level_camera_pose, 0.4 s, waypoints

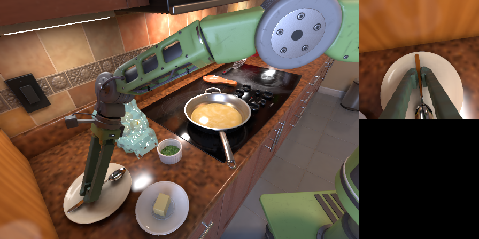R -300 461 274, -38 84 -39, -72 0 69, 7. Camera 489, -4 61 80, 100 7 0
R425615319462584461428500569007

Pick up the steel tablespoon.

R424602327447580472449497586000
